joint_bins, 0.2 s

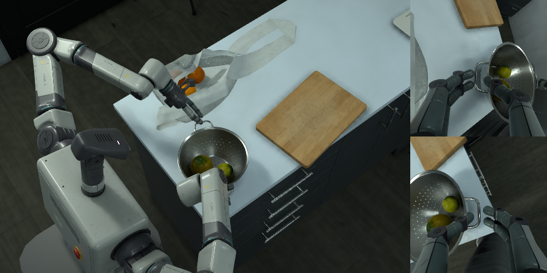R joints 5 135 30 140 -75 51 6, 415 -169 143, 48 6 -87, -35 -90 -25, 16, tips 0 -17 146, 12 16 147, -12 16 147. L joints -43 113 65 138 100 -45 146, 525 115 143, 30 -58 -75, -32 -81 50, 16, tips 0 17 145, 12 -16 147, -12 -16 147. Torso joints 178. Camera -11 -750 1722, 28 43 -86, 80 -59 -4

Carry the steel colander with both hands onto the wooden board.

118 126 130 128 116 128 135 33 128 128 128 128 128 128 128 128 128 124 132 124 127 119 134 132 32 128 128 128 128 128 128 128 128 128 128
